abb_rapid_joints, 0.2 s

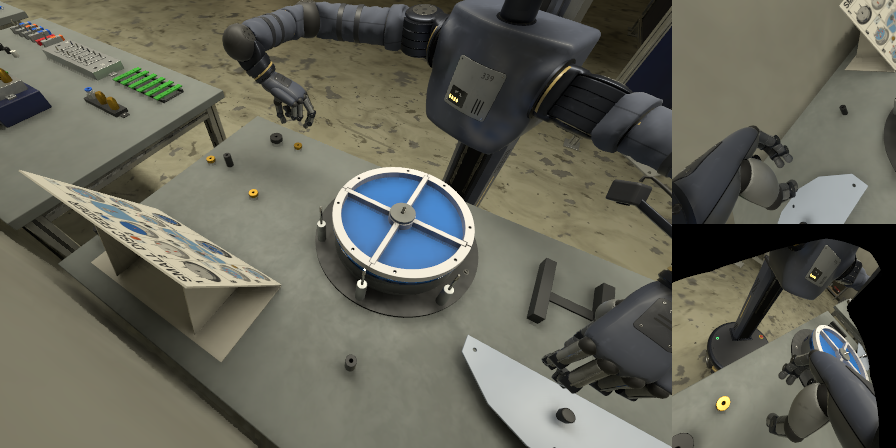R joints 85 60 -76 90 125 -104 -94, 447 -295 144, 0 0 -100, -66 75 0, 50, tips 15 15 124, 24 80 125, 6 79 125, -10 40 66, -22 39 60. L joints 117 81 -97 100 85 -74 20, 520 451 243, 0 0 -100, -100 -1 0, 24, tips 15 -27 125, 24 -66 126, 6 -66 125, -10 -40 66, -22 -39 60. Torso joints 603. Base. Camera 812 346 641, -38 -47 -80, -79 61 1
T_ROB_R: MoveAbsJ [84.7,59.8,-76.5,90.3,125.1,-103.9,-93.6], vmax, fine, tool0;
T_ROB_R: g_MoveTo 49.7;
T_ROB_R: Set_thumb [15.3,14.6,124.2];
T_ROB_R: Set_index [23.6,79.5,125.0];
T_ROB_R: Set_middle [6.0,79.1,125.0];
T_ROB_R: Set_ring [-9.9,40.3,66.0];
T_ROB_R: Set_little [-21.6,39.1,59.7];
T_ROB_L: MoveAbsJ [117.4,81.0,-96.9,100.3,85.1,-74.1,20.3], vmax, fine, tool0;
T_ROB_L: g_MoveTo 23.8;
T_ROB_L: Set_thumb [15.0,-27.3,124.5];
T_ROB_L: Set_index [24.0,-65.6,125.6];
T_ROB_L: Set_middle [6.0,-66.4,125.3];
T_ROB_L: Set_ring [-10.0,-40.0,65.5];
T_ROB_L: Set_little [-21.6,-39.3,59.5];
Set_torso [602.9];
Set_base [0.0,0.0,0.0];

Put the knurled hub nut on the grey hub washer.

T_ROB_R: MoveAbsJ [83.4,63.0,-75.6,84.9,122.9,-108.0,-100.0], vmax, fine, tool0;
T_ROB_R: g_MoveTo 50.2;
T_ROB_R: Set_thumb [15.4,14.3,124.2];
T_ROB_R: Set_index [23.5,79.7,125.0];
T_ROB_R: Set_middle [6.0,78.8,125.0];
T_ROB_R: Set_ring [-9.9,40.3,65.3];
T_ROB_R: Set_little [-21.4,39.1,59.8];
T_ROB_L: g_MoveTo 23.9;
T_ROB_L: Set_thumb [15.2,-27.0,124.5];
T_ROB_L: Set_index [24.0,-65.7,125.6];
T_ROB_L: Set_middle [6.0,-66.5,125.3];
T_ROB_L: Set_ring [-10.0,-40.1,65.7];
T_ROB_L: Set_little [-21.5,-38.8,59.6];
